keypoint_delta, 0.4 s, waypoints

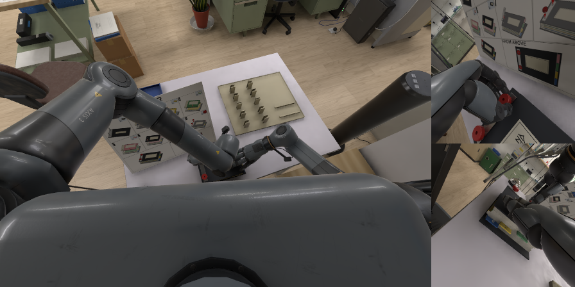R 138 774 228, -24 97 -4, -92 -24 -31, 28, tips 58 103 74, 33 142 96, 6 153 102, -22 145 97. L -66 716 219, 0 100 -1, 100 0 -4, 15, tips 18 -33 122, 25 -65 124, 6 -64 124, -14 -43 56. Base. Head -4 68. Camera 1500, 0 93 38, 100 0 0

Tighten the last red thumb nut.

R496509497504497498530509507t500500500i500500501m498475521r500500500 L501501500495500500504500500t500501500i500499500m500499500r500500500 B500500500
